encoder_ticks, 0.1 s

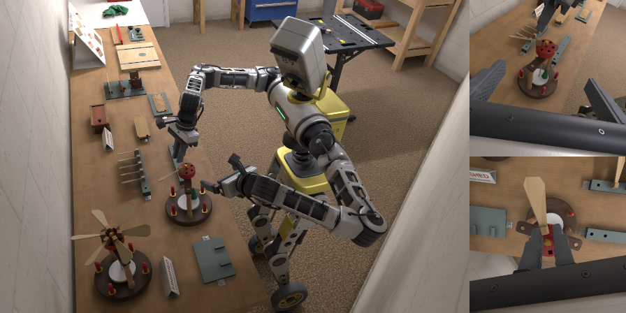R joints 97 7 -78 78 -98 94 50, 502 41 280, 26 9 -96, 36 -93 1, 16. L joints 47 84 -31 117 133 -57 137, 404 217 337, 32 -82 -47, -93 -36 0, 110. Torso joints 466. Base. Camera 636 944 1101, -26 -70 -67, -95 31 5
3154,2128,1157,2939,932,3115,2613,16,2580,3001,1699,3384,3559,1400,3603,110,466,0,0,2048

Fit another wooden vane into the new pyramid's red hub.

3160,2173,1165,2910,941,3122,2566,16,2581,3000,1699,3384,3557,1400,3605,110,466,0,0,2048
